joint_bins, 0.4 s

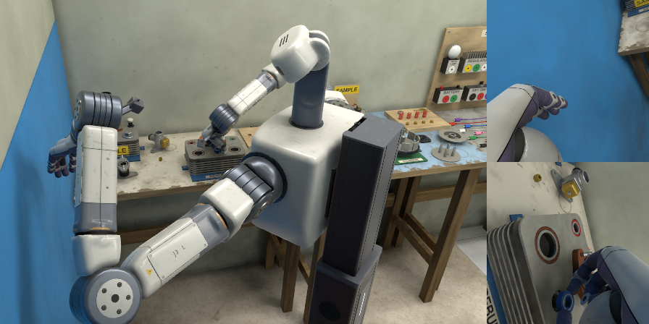R joints 103 42 -118 124 52 -93 87, 490 -237 85, -9 -42 -90, 98 -17 -2, 10, tips 18 29 107, 18 63 107, 7 44 68, -10 41 61, -21 40 55. L joints 24 81 27 127 92 -106 32, 366 389 339, 0 0 -100, -100 4 0, 96, tips 15 12 123, 21 -106 124, 4 -106 125, -13 -107 122, -28 -104 102. Torso joints 654. Base. Camera -361 863 879, 48 -71 -52, -82 -58 3

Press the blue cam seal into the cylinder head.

126 132 131 124 134 136 121 17 128 128 128 128 128 128 128 128 128 128 128 128 128 128 128 128 128 128 128 128 128 128 255 128 128 128 128 128 128 128 128 128 128 128 128 128 128 128 128 128 128 128
